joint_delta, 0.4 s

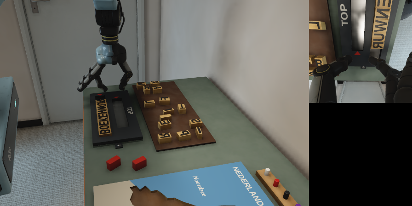R joints -26 40 24 111 -27 35 -102, 486 436 65, -2 -1 -100, -99 16 1, 44, tips 0 -35 176, 30 125 157, 0 33 178, -30 121 160. Torso joints 494. Camera 284 -516 536, 32 81 -50, 93 -37 1

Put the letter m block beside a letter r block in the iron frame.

R514570503351525580450499t500500500i500500500m500500500r500503497
